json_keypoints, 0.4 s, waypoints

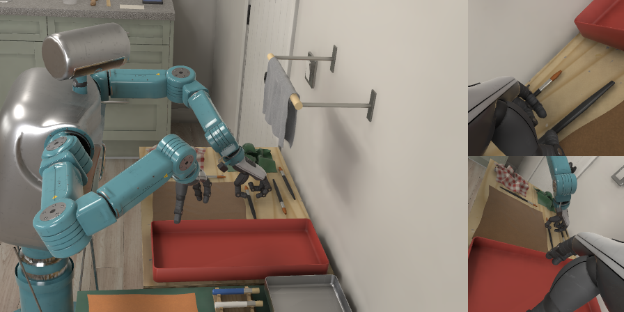R 401 -326 173, 0 0 -100, 57 82 -1, 96, tips 15 -12 123, 21 106 124, 4 106 125. L 613 -32 17, 0 0 -100, -100 -1 0, 13, tips 17 -27 107, 17 -67 108, 6 -43 74. Base. Camera 262 -1662 1019, 15 87 -46, 99 -14 8
{"right": {"points": [401.9, -325.3, 292.6, 368.7, -373.6, 172.9, 434.3, -277.9, 172.3], "thumb": [15.0, -12.0, 123.1], "index": [21.2, 105.6, 124.2], "middle": [4.1, 106.3, 125.3]}, "left": {"points": [613.2, -31.9, 136.8, 596.6, -32.2, 16.8, 629.6, -31.8, 16.8], "thumb": [17.3, -27.1, 106.6], "index": [17.2, -66.7, 108.2], "middle": [6.5, -43.4, 74.3]}, "base": [0.0, 0.0, 0.000]}

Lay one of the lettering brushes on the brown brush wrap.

{"left": {"points": [613.6, -31.3, 112.1, 596.9, -31.7, -7.9, 630.2, -31.2, -7.9], "thumb": [17.2, -26.9, 106.6], "index": [17.4, -66.4, 108.0], "middle": [6.5, -43.4, 74.5]}}
